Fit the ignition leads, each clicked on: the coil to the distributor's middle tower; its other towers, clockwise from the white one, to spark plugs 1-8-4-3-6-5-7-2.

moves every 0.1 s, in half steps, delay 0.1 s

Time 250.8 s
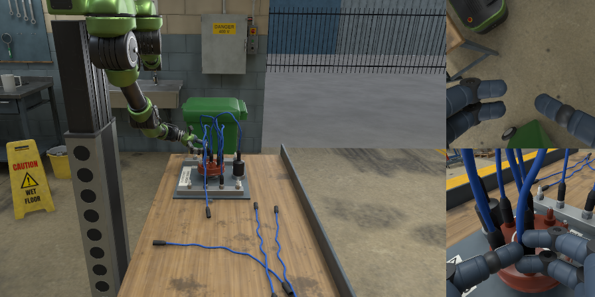C522 R482658638574531441437503423000t500494628i512510630m488501624e424599582 L376577788492595470421512560026t500522630i512479631m488479630e407560719

R502538485498498515500
R501542483506498506500
R500542481507500500500
hold
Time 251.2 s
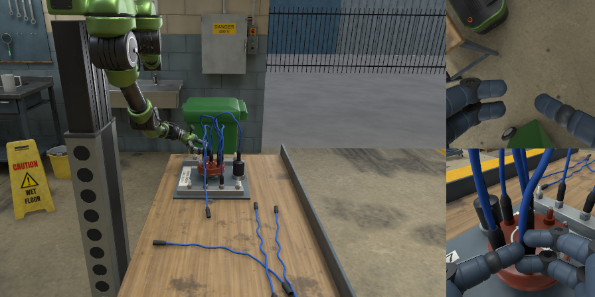C522 R482659638573535441437500422000t500495627i512511629m488502624e425600581 L375577789492595470421512560026t500522630i512479631m488479630e407560719

R504502500498500501500
hold
R504502500t500517486 L506500501
Rt500510493i500479489m500495499
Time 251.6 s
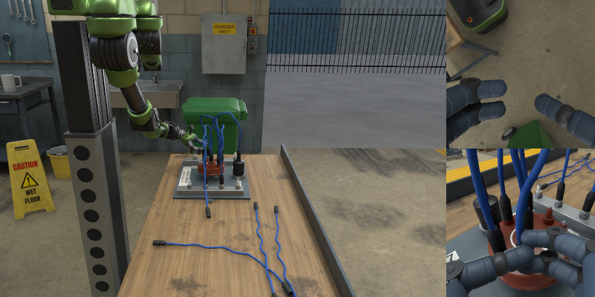C522 R481658638573535441437499422000t500505621i512509630m488503624e425601580 L376577789492595470421512560026t500522630i512479631m488479630e407560719

Rm500493498
Rt500509494i500479488
Rt500510492i500478487m500491497
Rm500491496
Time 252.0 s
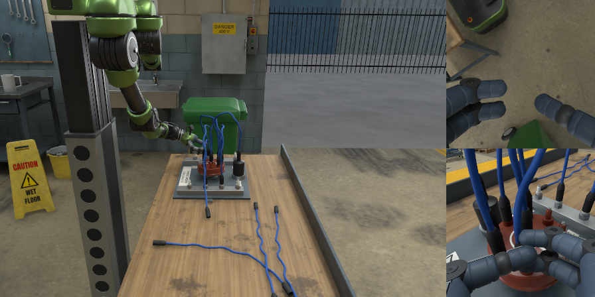C522 R481658638573534441437500422000t500505622i512507631m488503625e424601580 L375577789492595470421512560026t500522630i512479631m488479630e407560719

Rt500510491i500478486
Rt500511491m500490496
hold
Ri500478485
Ri500477486m500490495
hold
Rt500510491
